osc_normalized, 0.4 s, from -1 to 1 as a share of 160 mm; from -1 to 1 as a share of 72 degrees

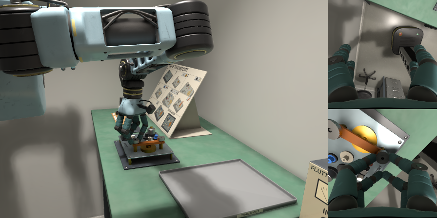R 372 -18 75, -3 4 -100, -97 -25 1, 19, tips 18 -17 131, 19 18 131, -19 6 126, -19 -6 127. L 281 383 273, 0 0 -100, 0 -100 0, 112, tips 19 66 131, 19 -66 131, -19 -66 131, -19 66 131. Base. Camera 11 -693 373, 57 78 -26, 81 -58 2

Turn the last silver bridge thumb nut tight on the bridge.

[0.087, -0.036, -0.002, -0.003, -0.003, -0.663, 0.93, 0.000, 0.000, 0.000, 0.000, 0.000, 0.000, 0.000, 0.000, 0.000, 0.000, 0.000, 0.000, 0.000, 0.000, 0.000, 0.000, 0.000, 0.000, -1.00, 0.000, 0.000, 0.000, 0.000, 0.000, 0.000, 0.000, 0.000, 0.000, 0.000, 0.000, 0.000, 0.000, 0.000, 0.000]
